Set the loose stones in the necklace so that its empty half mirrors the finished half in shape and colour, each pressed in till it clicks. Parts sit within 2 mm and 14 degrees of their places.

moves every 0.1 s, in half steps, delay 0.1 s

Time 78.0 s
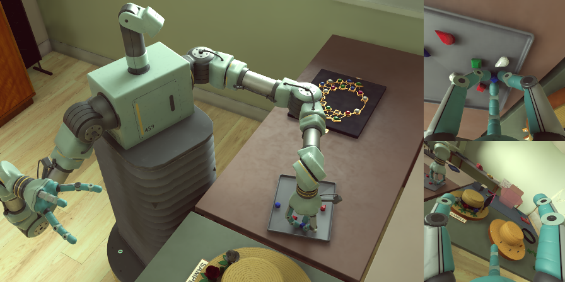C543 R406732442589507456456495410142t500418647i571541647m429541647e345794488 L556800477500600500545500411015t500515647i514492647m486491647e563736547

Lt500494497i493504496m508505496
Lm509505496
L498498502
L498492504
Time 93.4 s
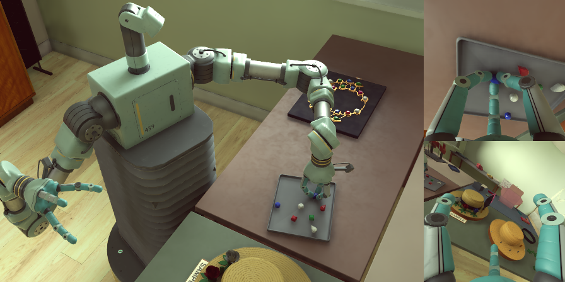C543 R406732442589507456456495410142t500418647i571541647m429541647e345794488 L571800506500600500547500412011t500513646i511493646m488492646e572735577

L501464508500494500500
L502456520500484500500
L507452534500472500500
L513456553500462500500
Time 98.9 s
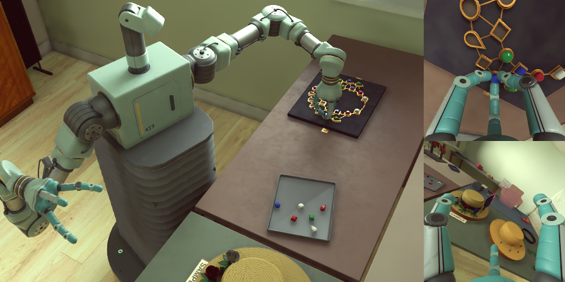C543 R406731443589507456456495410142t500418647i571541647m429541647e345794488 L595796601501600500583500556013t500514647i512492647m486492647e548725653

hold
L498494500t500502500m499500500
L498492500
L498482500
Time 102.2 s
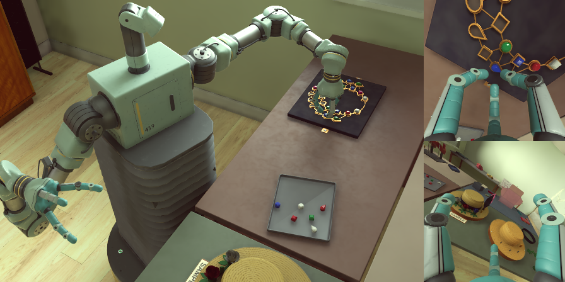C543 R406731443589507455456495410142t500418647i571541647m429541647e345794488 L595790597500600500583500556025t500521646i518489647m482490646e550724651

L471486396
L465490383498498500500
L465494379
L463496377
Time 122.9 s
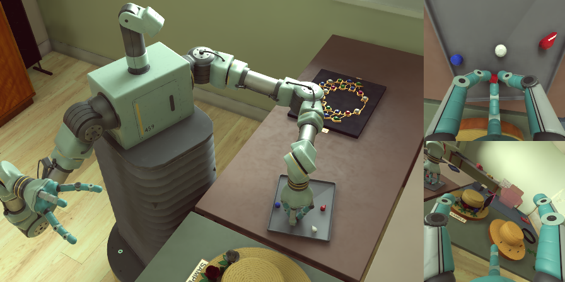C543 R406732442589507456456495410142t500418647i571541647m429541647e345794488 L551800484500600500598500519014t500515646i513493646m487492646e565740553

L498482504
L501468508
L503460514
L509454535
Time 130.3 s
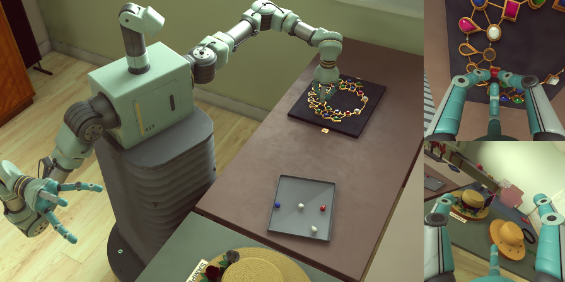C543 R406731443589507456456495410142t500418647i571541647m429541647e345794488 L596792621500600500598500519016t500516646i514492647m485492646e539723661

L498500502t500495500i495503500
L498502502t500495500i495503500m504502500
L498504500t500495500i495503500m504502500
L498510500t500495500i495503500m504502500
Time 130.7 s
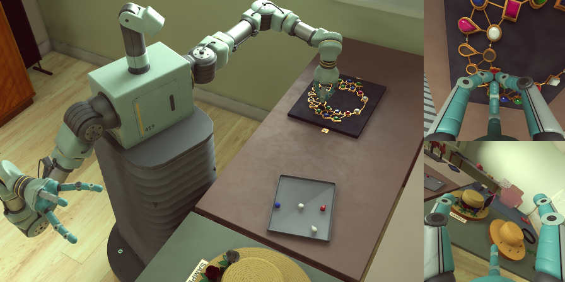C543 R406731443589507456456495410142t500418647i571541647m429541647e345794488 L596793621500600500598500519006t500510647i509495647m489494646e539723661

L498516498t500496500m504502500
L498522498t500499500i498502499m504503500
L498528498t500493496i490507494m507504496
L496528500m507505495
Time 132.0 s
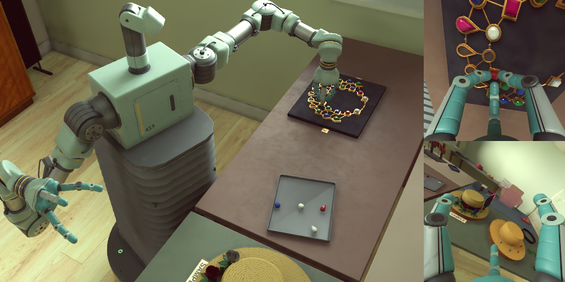C543 R406731443589507455456495410142t500418647i571541647m429541647e345794488 L596794621500600500598500519018t500518647i514492647m485491647e539723661

L489474467500504500500e509506493
L481474445500504500500
L475478418500504498500
L467484399500506500500
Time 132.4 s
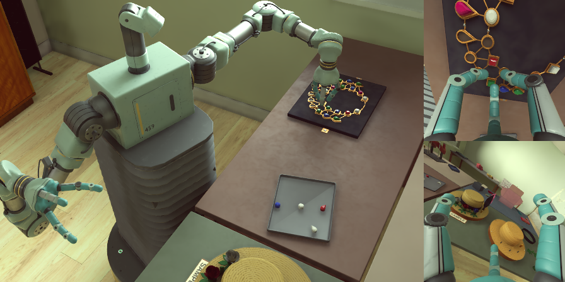C543 R406731443589507455456495410142t500418647i571541647m429541647e345794488 L594790614500600500599500517026t500521647i518490646m482490646e541723660

L462490385500506500500
L461494381500506500500
L461496379
L461498379500506500500
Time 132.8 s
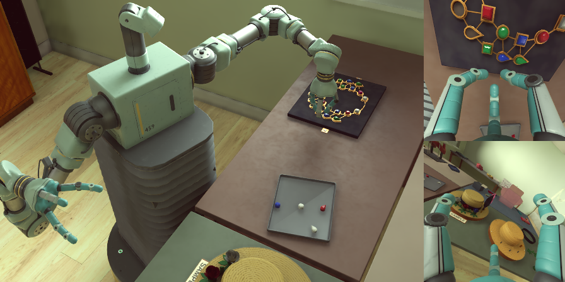C543 R406731443589507455456495410142t500418647i571541647m429541647e345794488 L588788593500600500599500514026t500521647i518489646m482490647e548724653

L461498379500506500500
L461498379500506500500
L461498379500506500500
L461498379
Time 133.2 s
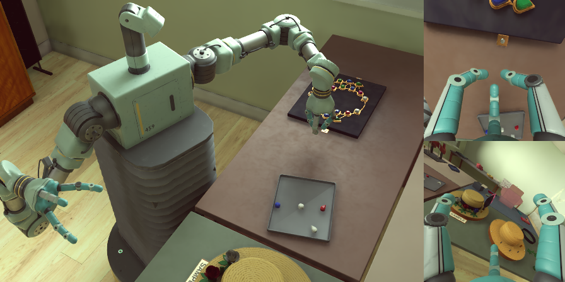C543 R406731443589507455456495410142t500418647i571541647m429541647e345794488 L581788571501600500599499510026t500521647i518489646m482490647e559727639

L461498379498506500500e551508395
L459496379
L459496379498506500500
L459498379500506500500
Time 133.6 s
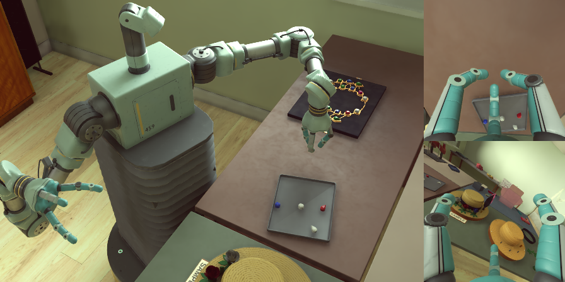C543 R406731443589507455456495410142t500418647i571541647m429541647e345794488 L574788548500600500600500507026t500521647i518489646m482490647e568729621

L461498379500506500500
L461498379500506500500
L461498379
L459498381498506500500
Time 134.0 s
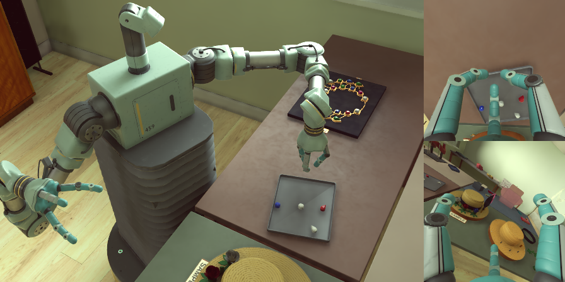C543 R406731442589507455456495410142t500418647i571541647m429541647e345794488 L567788526500600501600500503026t500521647i518489646m482490647e573731598

L462502383
L464508387498506498500
L469512402500506498500
L473516422500506500500
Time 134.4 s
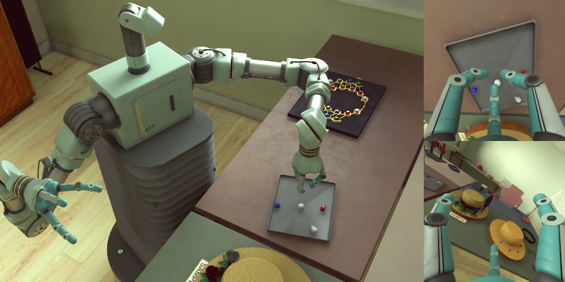C543 R406732442589507455456495410142t500418647i571541647m429541647e345794488 L560790504500600500600500500026t500521647i518489646m482490647e572733576

L484516451
L490516475498502500500
L497512492
L498508500
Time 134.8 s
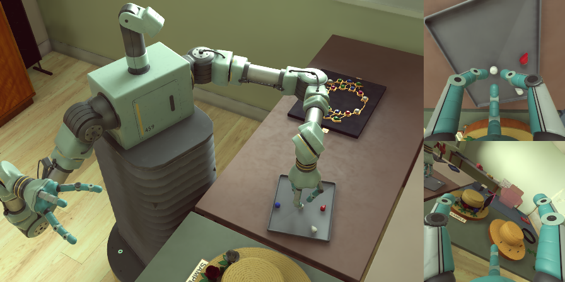C543 R406732442589507456456495410142t500418647i571541647m429541647e345794488 L557793495500600501600500498026t500521647i518489646m482490647e570734564

hold
L500500502
hold
hold
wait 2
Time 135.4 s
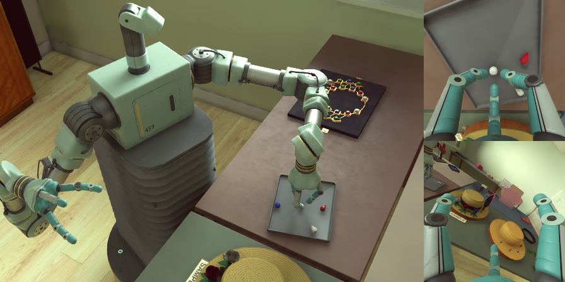C543 R406732442589507456456495410142t500418647i571541647m429541647e345794488 L557794495500600500600500498026t500521647i518489646m482490647e570735564

hold
L500498504
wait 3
L500504504
L500510504
L501520506
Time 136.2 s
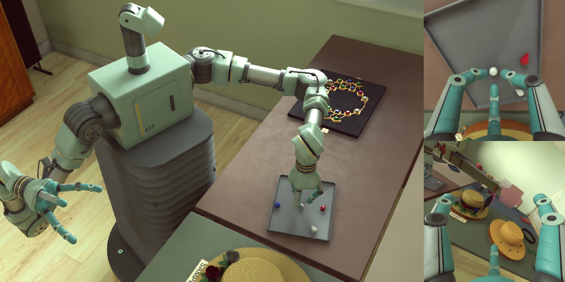C543 R406732442589507456456495410142t500418647i571541647m429541647e345794488 L557794495500600500600500498026t500521647i518489646m482490647e570735564

L499526506
L498526504
L498520502
L500510502
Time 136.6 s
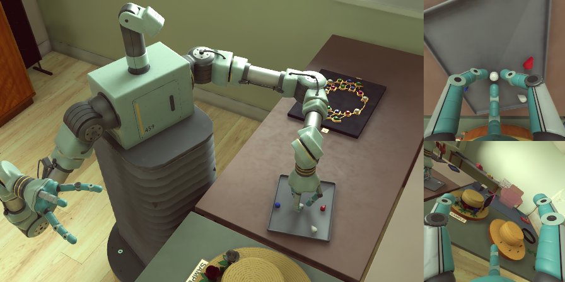C543 R406732442589507456456495410142t500418647i571541647m429541647e345794488 L557799496500600500600500498026t500521647i518489646m482490647e569738565

hold
hold
Lt500496500i497502500m503502500
Lt500495500i496502500m504502500
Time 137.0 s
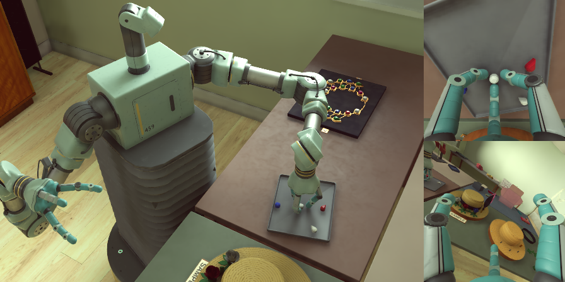C543 R406732442589507456456495410142t500418647i571541647m429541647e345794488 L557800496500600500600500498025t500521647i518490646m482490646e569739565

Lt500495500m504502500
Lt500495500i496502500m504502500
Lt500495500i496502500m504502500
Lt500495500i496502500m504503500
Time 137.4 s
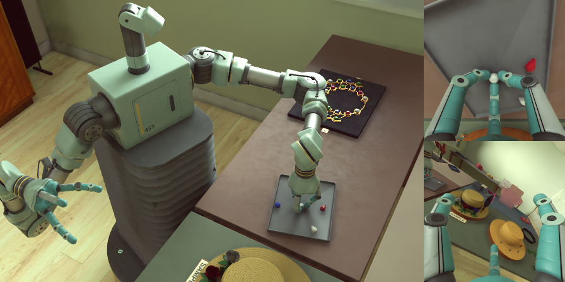C543 R406732442589507456456495410142t500418647i571541647m429541647e345794488 L557800496500600500600500498015t500515647i514492647m486492647e569739565

Lt500498499i497502499m503502499
Lt500495497i493504496m507504496
L500500502t500494496i492505495m509505495
L500492502m508505495
L498484502
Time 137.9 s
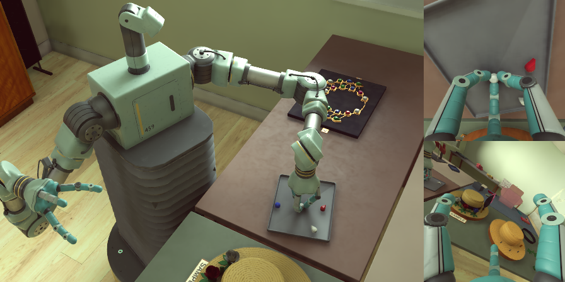C543 R406732442589507456456495410142t500418647i571541647m429541647e345794488 L558800496500600500600500498013t500514646i513492646m487492646e569739565

L499470506
L501460514m507504496
L507452534
L515454557
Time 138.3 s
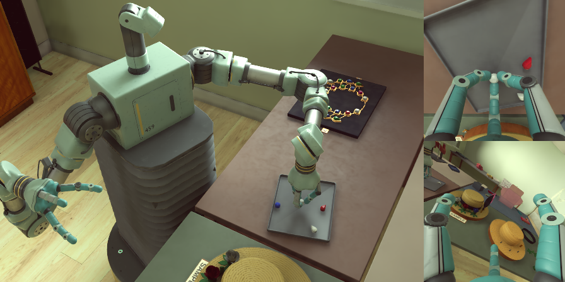C543 R406732442589507456456495410142t500418647i571541647m429541647e345794488 L558795497500600500600500498013t500514646i513493646m487493646e570737566

L524460584
L529470604
L532482616
L533492620
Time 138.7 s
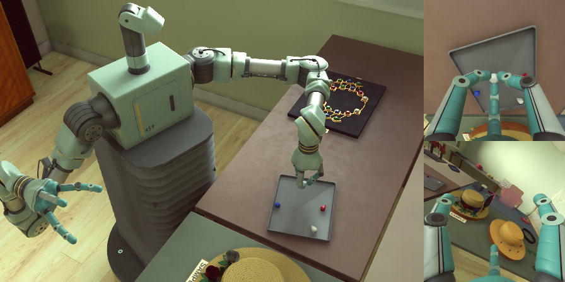C543 R406731442589507456456495410142t500418647i571541647m429541647e345794488 L562789512501600500600499498013t500514646i513493646m487493646e573732579

L533498622
L533498622
L533498622
L533498622
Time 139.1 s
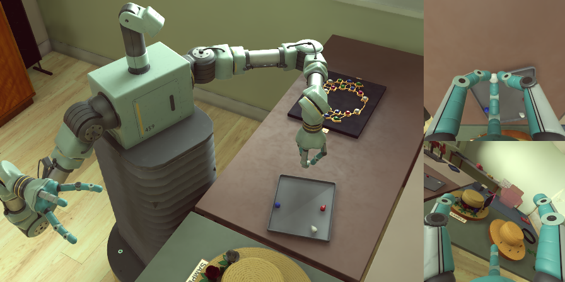C543 R406731443589507456456495410142t500418647i571541647m429541647e345794488 L568788534500600500600500498013t500514646i513493646m487493646e573731602

L533498622
L533498622
L535498621
L535498621
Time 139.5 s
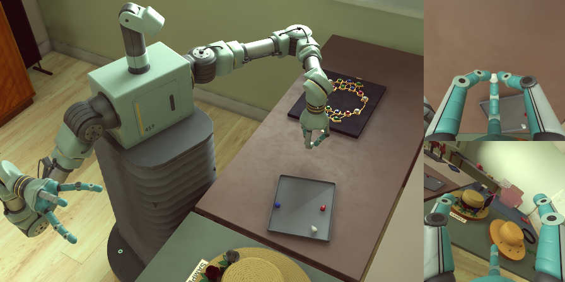C543 R406731443589507456456495410142t500418647i571541647m429541647e345794488 L574788553500600500600500498013t500514646i513493646m487493646e567729624

L535498619
L533498620
L533498620
L535496621
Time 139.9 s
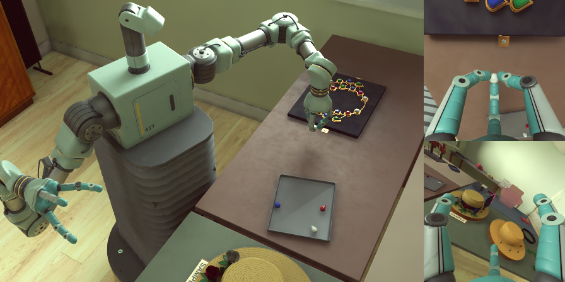C543 R406731443589507456456495410142t500418647i571541647m429541647e345794488 L581789578500600500600500498013t500514646i513493646m487493646e557726642

L535496621e444490565
L535496621e445494557
L533498620e448498551
L533500620e452492542
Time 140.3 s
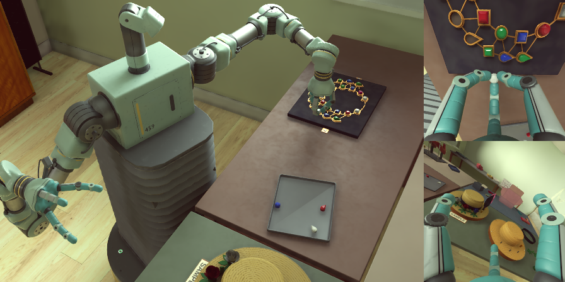C543 R406731443589507456456495410142t500418647i571541647m429541647e345794488 L588788600500600500600500498013t500514646i513493646m487493646e546724655

L535504617
L532510614
L527512598
L521516578
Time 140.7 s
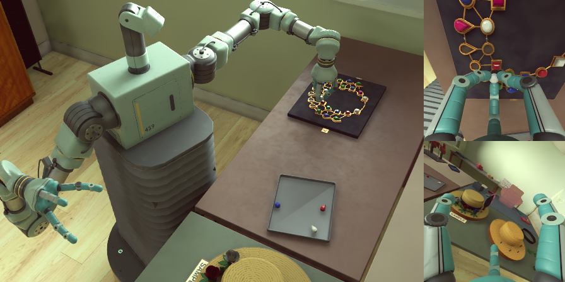C543 R406731443589507456456495410142t500418647i571541647m429541647e345794488 L594790621500600500600500498013t500514646i513493646m487493646e538723662

L515516551
L507516530
L501512512
L498508504
